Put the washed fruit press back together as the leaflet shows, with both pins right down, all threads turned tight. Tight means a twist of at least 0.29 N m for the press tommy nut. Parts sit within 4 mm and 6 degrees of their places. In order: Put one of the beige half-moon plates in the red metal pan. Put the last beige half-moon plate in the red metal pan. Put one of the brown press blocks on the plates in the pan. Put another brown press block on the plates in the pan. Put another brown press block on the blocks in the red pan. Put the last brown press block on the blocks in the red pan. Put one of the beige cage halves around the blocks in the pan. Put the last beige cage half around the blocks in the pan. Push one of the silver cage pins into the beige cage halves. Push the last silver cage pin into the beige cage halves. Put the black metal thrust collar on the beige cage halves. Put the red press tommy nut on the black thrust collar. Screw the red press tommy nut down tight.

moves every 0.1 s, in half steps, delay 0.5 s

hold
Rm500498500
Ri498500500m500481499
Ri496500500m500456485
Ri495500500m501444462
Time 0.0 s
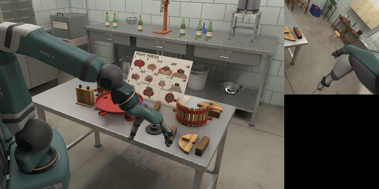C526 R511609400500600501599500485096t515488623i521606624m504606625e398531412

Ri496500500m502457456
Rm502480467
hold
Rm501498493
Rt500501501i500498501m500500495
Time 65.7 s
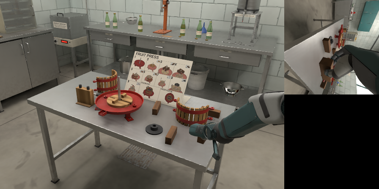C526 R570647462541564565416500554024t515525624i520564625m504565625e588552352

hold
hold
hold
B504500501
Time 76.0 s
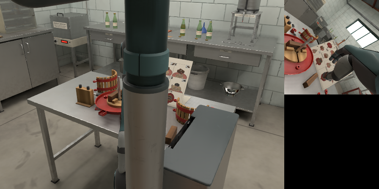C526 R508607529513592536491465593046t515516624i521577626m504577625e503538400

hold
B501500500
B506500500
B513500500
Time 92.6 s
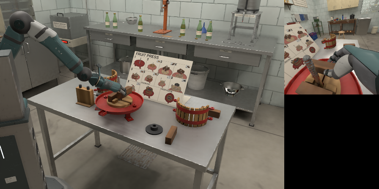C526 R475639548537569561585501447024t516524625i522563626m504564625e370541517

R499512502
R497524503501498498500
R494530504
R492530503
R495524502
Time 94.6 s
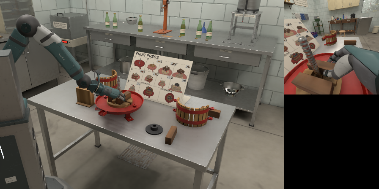C526 R473649550537569562585501448028t516522625i522565626m504565625e376544519

hold
R500496500
R500488500t500501500
R498478499
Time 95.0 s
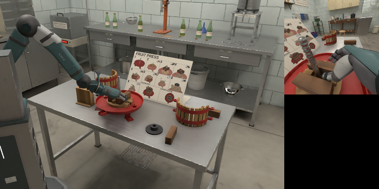C526 R473649550537569562585501448049t515514624i522578625m504577625e376544519

R498472499499500497500
R504466495
R512458492499502502500
R530454496497500501500
R555452504495498502500
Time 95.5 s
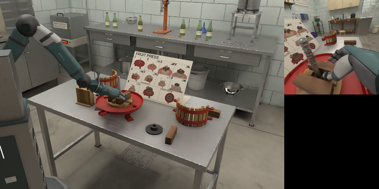C526 R473648550537569562585501448047t515516624i521578626m504577625e375544519

R572452514494496504500
R583452520494496504500
R583454520492494503500
R577460518492494503500
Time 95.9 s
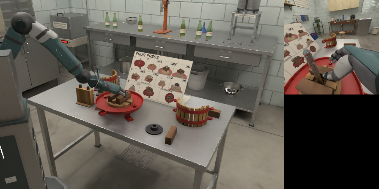C526 R474640549538569562585500447046t515516624i521578626m504577625e371541517

R565466517495496502500
R553474514496496500500
R535484509
R514492502
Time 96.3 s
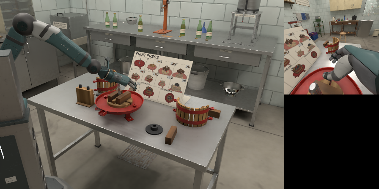C526 R489630551535573559586500449046t515516624i521578626m504577625e374543518

hold
R498500499500500500500
hold
R500500500
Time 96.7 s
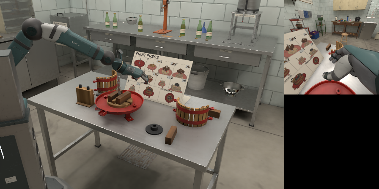C526 R503622555531576557588500453046t515516624i521578626m504577625e382549520

B498500500
B491500501
B481500503
B471500505
B463500507
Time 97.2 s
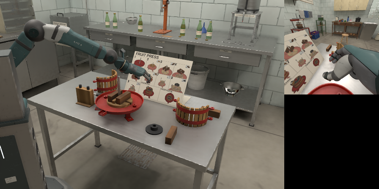C526 R505621556531577556588499453046t515516624i521578626m504577625e383550520

B454500508
B447499509
B442499510
B438499509
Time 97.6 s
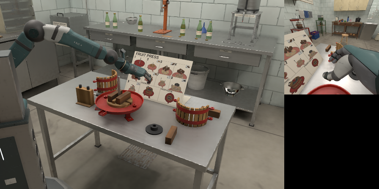C526 R506621552531577556588499453046t515516624i521578626m504577625e384550516

B434499509
B433499510
B433499510
B434499510
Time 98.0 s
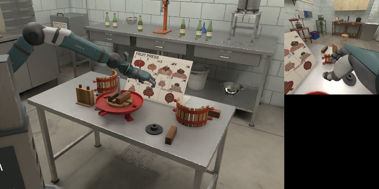C526 R512621538529577557589499455046t515516624i521578626m504577625e390550499

B437499509
B442500508
B447500507
B453500508
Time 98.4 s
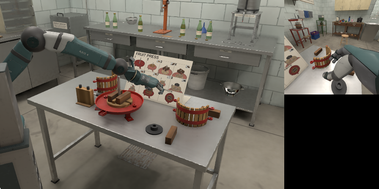C526 R521621517527577558591499458046t515516624i521578626m504577625e401550474

B461500508
B470500506
B480500504
B490500501
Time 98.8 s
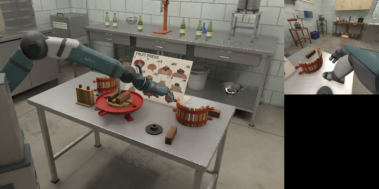C526 R530621496526577559592499461046t515516624i521578626m504577625e411550450

hold
hold
hold
hold
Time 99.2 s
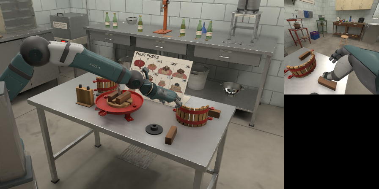C526 R537621484524577560593500463046t515516624i521578626m504577625e418550435

R500520500
R500544500
R502564501
R500576500
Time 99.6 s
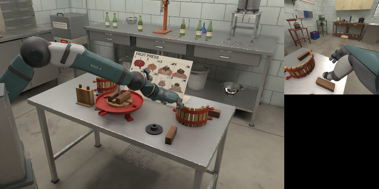C526 R537621482524577559593499463046t515516624i521578626m504577625e420550433

R500584500
R500584500
R500576500
R500562500
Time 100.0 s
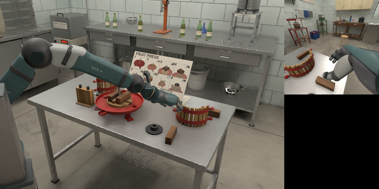C526 R537626482524577559593499463046t515516624i521578626m504577625e421551434

R501542498
R501528498
R500514500
R500506500
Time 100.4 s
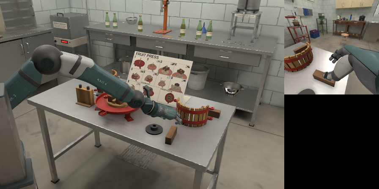C526 R538644482524577559593500463046t515516624i521578626m504577625e427557436

R500502500
hold
hold
hold
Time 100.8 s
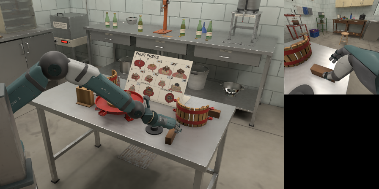C526 R538654482524577559593499463046t515516624i521578626m504577625e431562437

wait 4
R500514500
R500530500501502503500
R500538500
R500538500
R500528500
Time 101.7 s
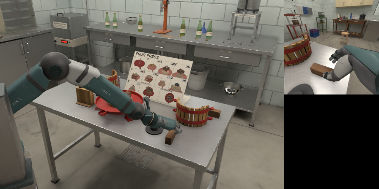C526 R538655482524577559593499463046t515516624i521578626m504577625e431563437

R500518500
R500508500
R498504499
hold
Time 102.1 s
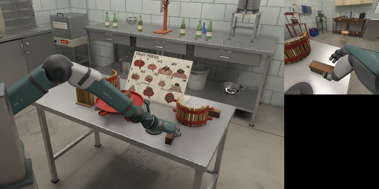C526 R538660482524577560593501462046t515516624i521578626m504577625e433566438

hold
R500500500
hold
hold
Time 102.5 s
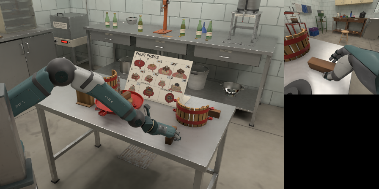C526 R538665482524577560593501462046t515516624i521578626m504577625e435568438

Rt500505500i500494500m500495500
hold
Ri500494500m500495500
Rt500504500i500494500m500495500
Rt500504500i500494500m500495500
Ri500494500m500495500
Rt500504500i500494500m500495500
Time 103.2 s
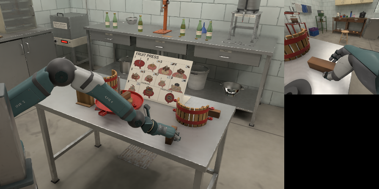C526 R538665482524577560593501462042t515518624i521575626m504575625e435568438

Rt500504500i500498500m500495500
Rt500499500m500495500
Rt500506499i500494498m500499499
Rt501516496i499488496m500496498
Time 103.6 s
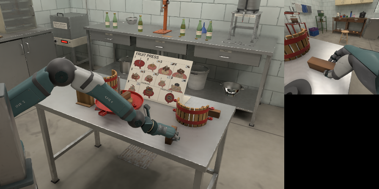C526 R538665482524577560593501462030t515523624i521568626m504569625e435568438

Rt502526492i499483494m500494497
R500492500t502528491i499483494m500493497
R500480500i499482494m501492497
R495464507500498500500
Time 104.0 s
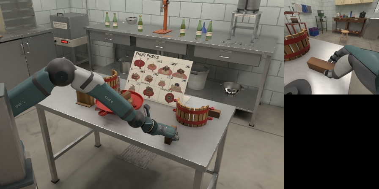C526 R538665482524577560593501462028t515523625i521566626m504565626e435568438

R490450518t503526492
R483440534500494500500m500492497
R473434552500490500500
R467430562500488500500
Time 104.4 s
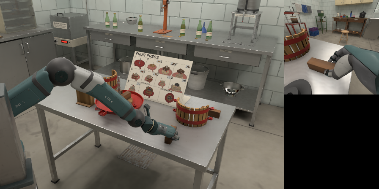C526 R538664482524577560593501462024t515525624i521564625m504565625e435568438

R464426567500488500500
R464426569500488500500
R463426571500488500500
R463426571502488501500
